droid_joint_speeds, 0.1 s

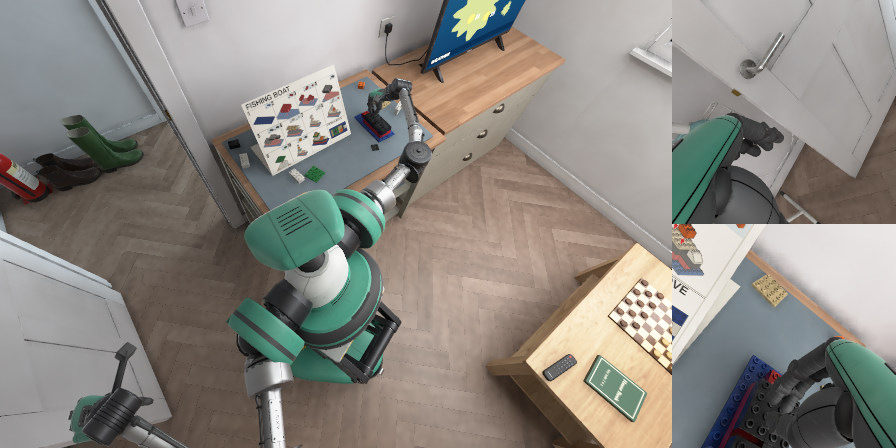R joints 94 105 -75 57 107 -62 -30, 344 -793 101, 0 -1 -100, 94 -35 0, 5, tips 16 37 125, 24 56 126, 6 57 126, -10 40 66, -21 39 60. L joints 95 145 -43 131 104 -83 33, 244 500 266, 0 1 -100, -77 -64 0, 96, tips 15 12 123, 21 -106 124, 4 -106 125, -13 -107 122, -28 -104 102. Torso joints 145. Base. Camera -94 210 1054, 23 -40 -88, -82 -57 4

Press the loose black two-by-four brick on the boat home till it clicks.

[0.00, -0.01, 0.00, -0.01, 0.00, 0.00, 0.00, 0.95, 0.000, 0.000, 0.000, 0.000, 0.000, 0.000, 0.000, 0.000, 0.000, 0.000, 0.000, 0.000, 0.000, 0.000, 0.000, 0.00, 0.00, 0.00, 0.00, 0.00, 0.00, 0.00, 0.00, 0.000, 0.000, 0.000, 0.000, 0.000, 0.000, 0.000, 0.000, 0.000, 0.000, 0.000, 0.000, 0.000, 0.000, 0.000, 0.000, 0.000, 0.000, 0.00]
